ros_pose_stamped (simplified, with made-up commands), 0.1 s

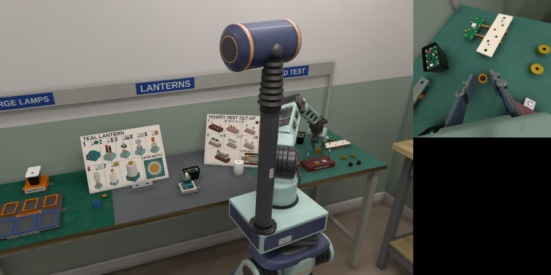R 519 -648 41, 33 -48 -81, -82 -58 0, 39. Base. Camera -757 617 907, 83 -36 -42, -41 -91 -2
pose: {position: {x: 0.5189, y: -0.6475, z: 0.0411}, orientation: {x: 0.846, y: -0.438, z: 0.270, w: 0.141}}
gripper: {position: 0.0393}
base: {forward: 0.0000, left: 0.0000, turn_left: 0.000}

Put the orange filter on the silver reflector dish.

pose: {position: {x: 0.5192, y: -0.6485, z: 0.0387}, orientation: {x: 0.845, y: -0.438, z: 0.272, w: 0.142}}
base: {forward: 0.0000, left: 0.0002, turn_left: 0.000}
